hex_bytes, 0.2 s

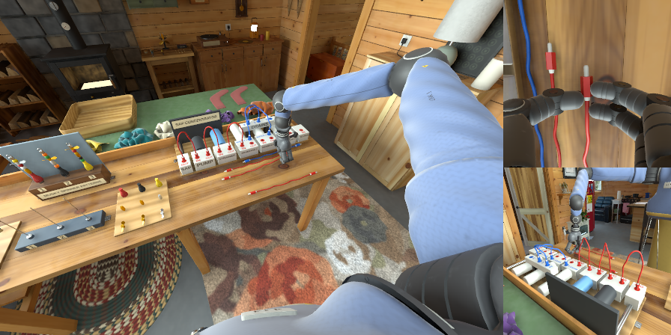R 181 723 780, 14 99 9, 33 4 -94, 7, tips 0 -16 158, 15 13 160, -15 13 159. Base. Head -16 46. Camera 762, 0 72 70, 100 0 0

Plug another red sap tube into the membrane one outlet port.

7E08026B392B65F820FFF80080D7F58007F27F68007F27F8800800800800800
